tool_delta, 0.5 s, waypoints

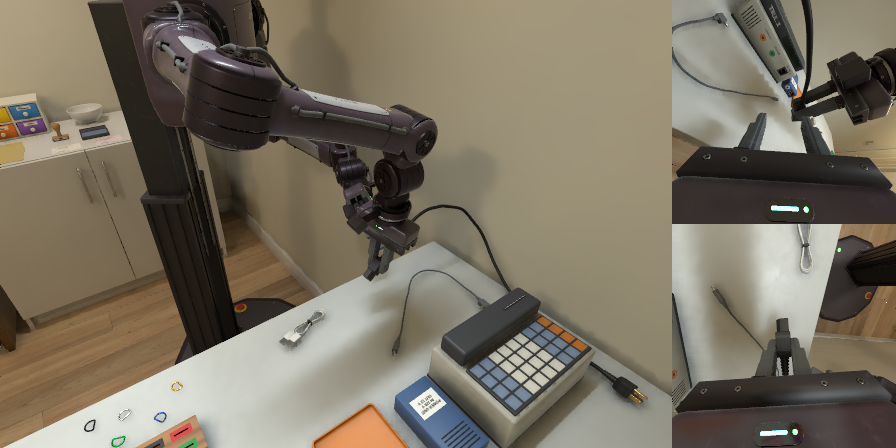R 76 501 609, -11 99 10, -73 -15 67, 18. L 76 502 694, 22 31 -92, -40 -83 -38, 48. Camera 617, -1 55 83, 100 2 0

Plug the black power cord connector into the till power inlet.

R501443514514516466482 L503498501499498500500
